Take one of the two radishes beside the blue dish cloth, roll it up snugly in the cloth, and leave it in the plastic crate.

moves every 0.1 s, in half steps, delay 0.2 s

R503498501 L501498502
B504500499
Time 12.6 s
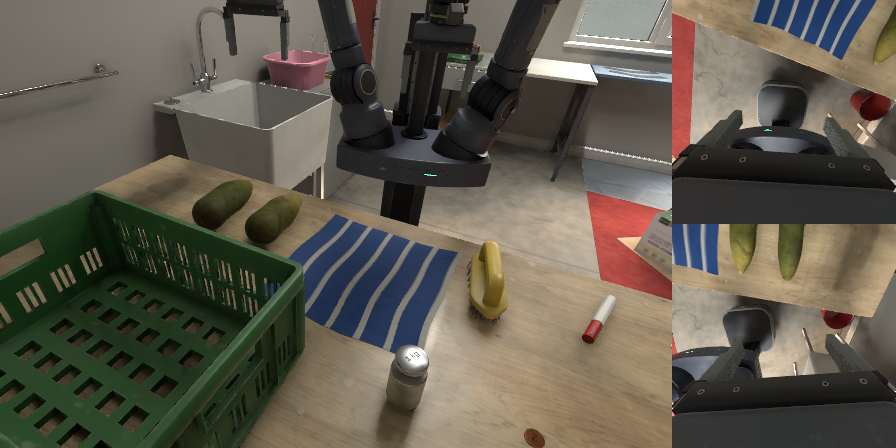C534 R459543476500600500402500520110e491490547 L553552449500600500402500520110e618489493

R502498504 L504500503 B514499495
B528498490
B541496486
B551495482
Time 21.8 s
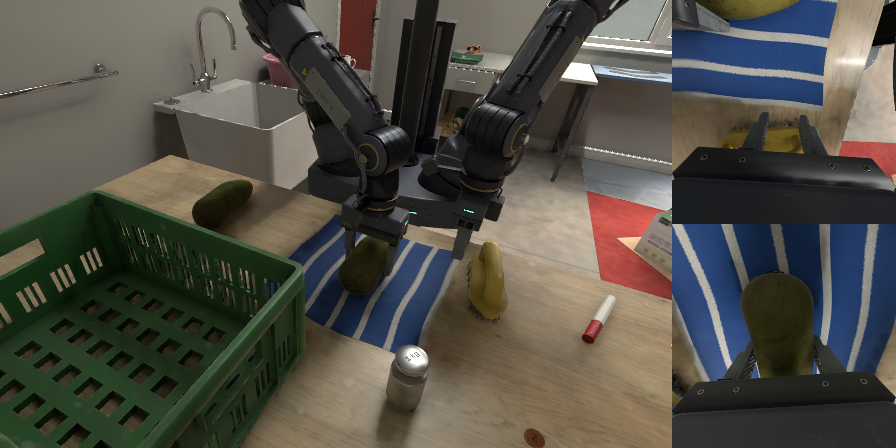C534 R521617387500600500412500547069e475516433 L564608389500600500547500588040e605493426

hold
hold
R499500503
hold
R499494503
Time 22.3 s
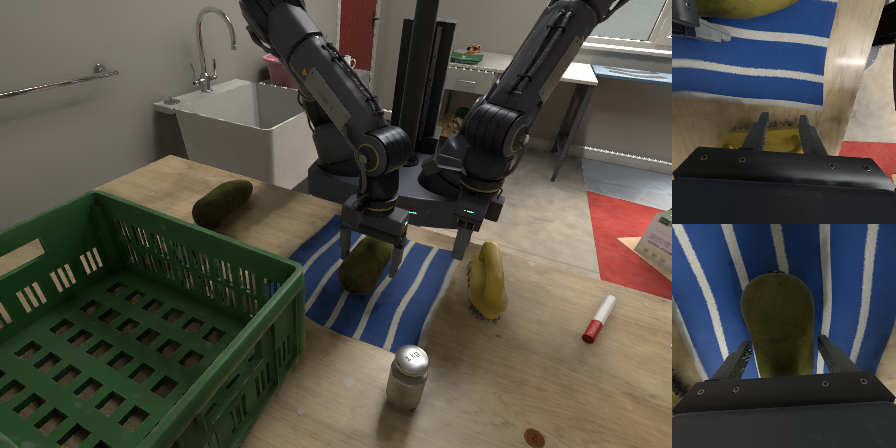C534 R521617387500600500412500547089e475516433 L564608389500600500547500588040e605493426

R499464503
R501432502
R503418501
R503420496500494500500
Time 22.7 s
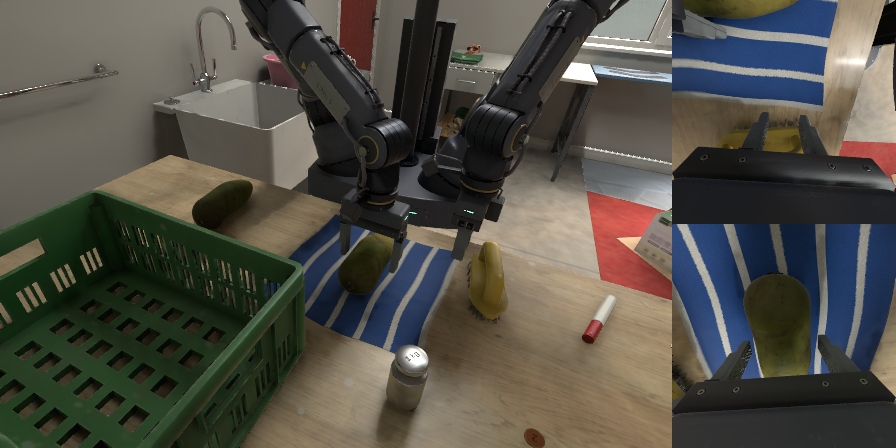C534 R521612387500600500412500547089e474514434 L564608389500600500547500588040e605494426

R509438477500476500500
R515460456500454500500e502522474
R519484445500444500500
R519498441500440500500
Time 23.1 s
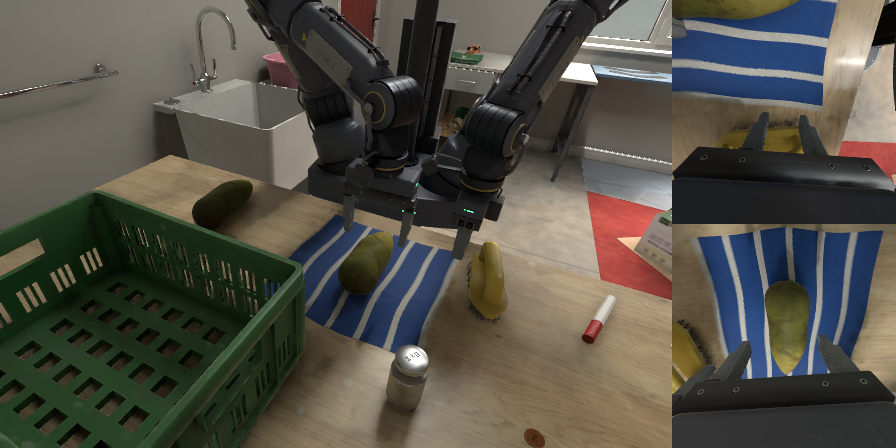C534 R523597383500600500406500535089e474510439 L564608389500600500547500588040e605493426

R521504441500438500500
R523504441500438500500
R521504441498438501500
R522504443497438499500
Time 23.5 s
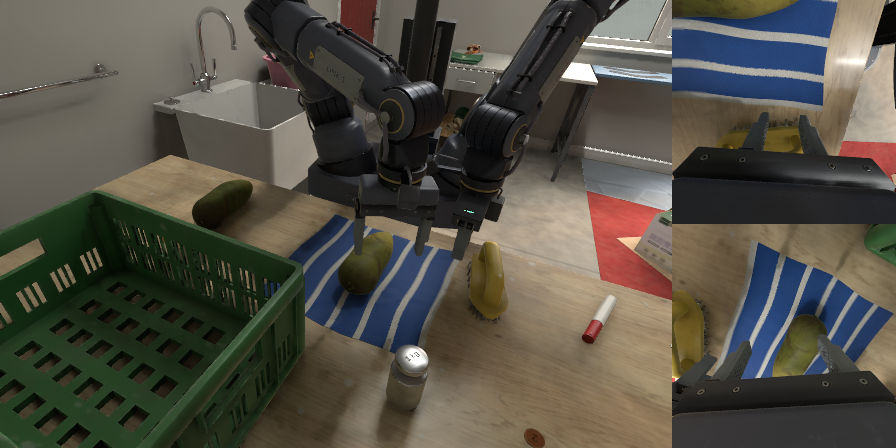C534 R527597370500600501400500490089e477518429 L564608389500600500547500588040e605493426

R520504444499440498500
R523508445500438500500
R530518450498438501500
R534528457498440501500e550558470
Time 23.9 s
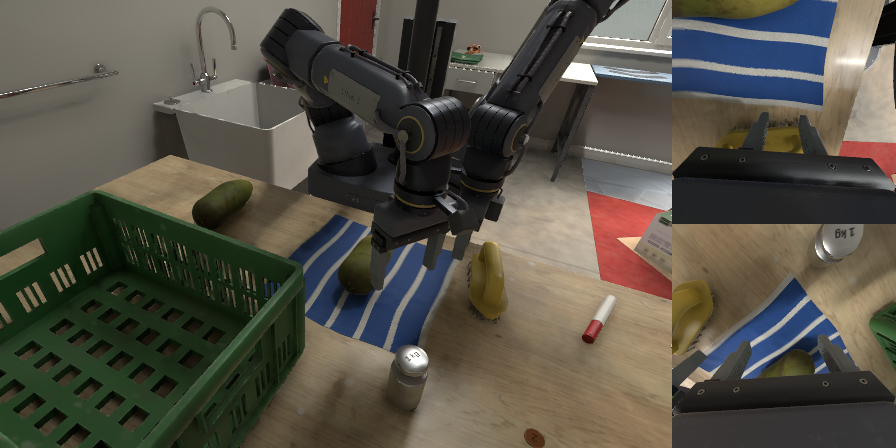C534 R532598357500600501415501447089e485528421 L564608389500600500547500588040e605493426

R535536468498446501500
R536540479500452500500
R522524491497472499500
R508508498
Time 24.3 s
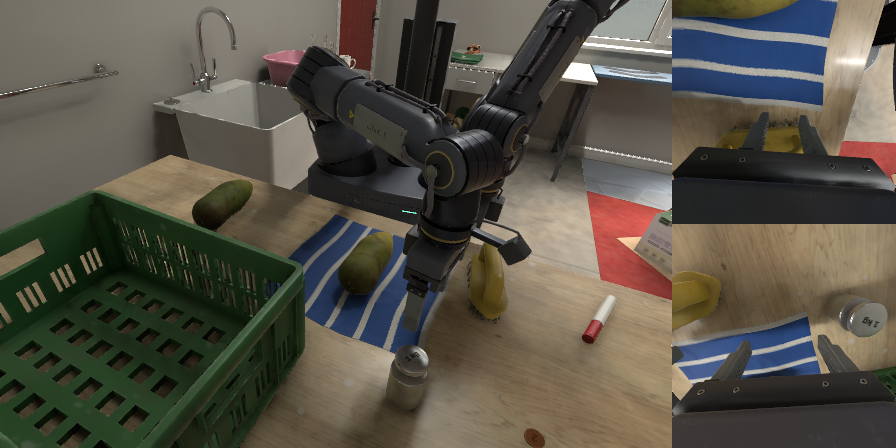C534 R539605348500600501446500416089e496540414 L564608389500600500547500588040e605493426

hold
hold
hold
hold
hold
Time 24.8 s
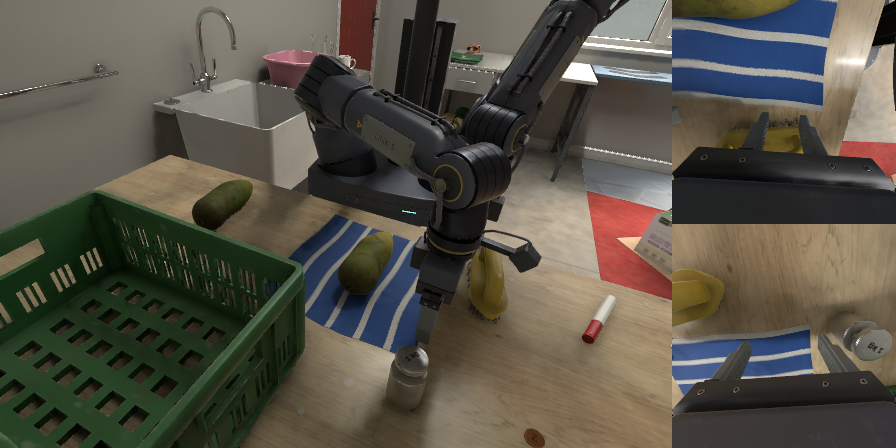C534 R541607347500600500453500412089e499543413 L564608389500600500547500588040e605493426

R497498504
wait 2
R499498503
hold
R499508503500500500460 L499508503
R497526504500500500460 L497526504
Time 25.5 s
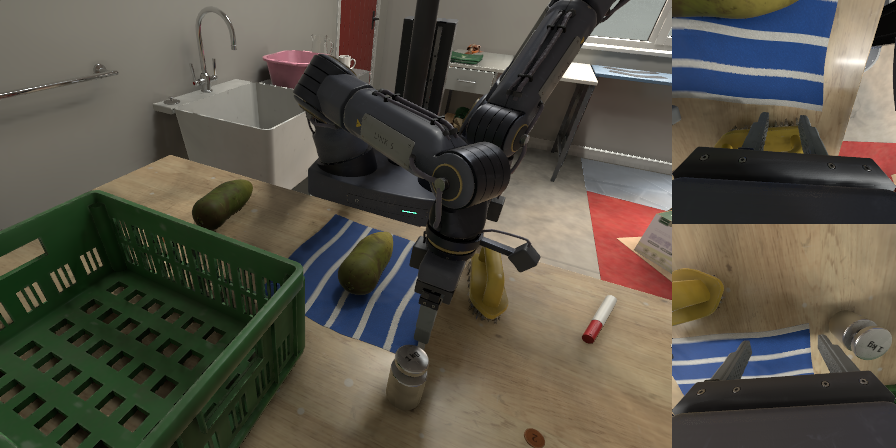C534 R541607347500600500453500412089e498543413 L564608389500600500547500588040e605493426

R496538505500500500460 L497538504
R496542505 L496540502
R497536504500500500461 L497534504
R499526503 L497524504
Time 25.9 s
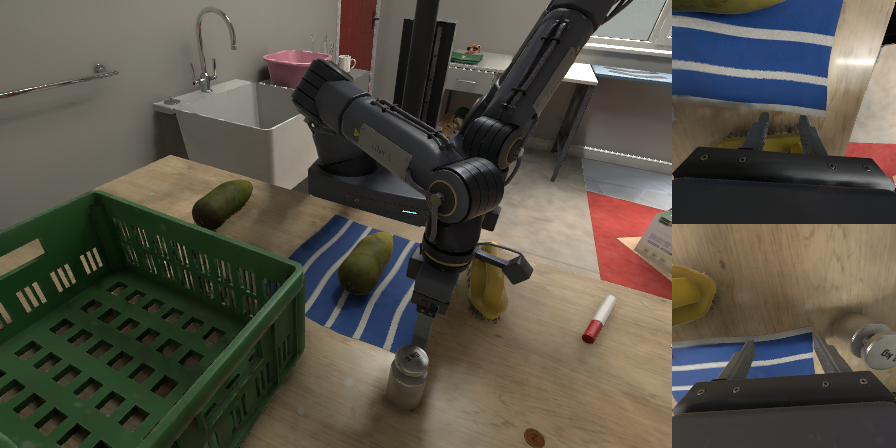C534 R541613347500600500453500412071e498545412 L563614389500600501547500588040e603495422

R499518503 L499516503
R499516503 L499514503
R497512504 L499512503
hold
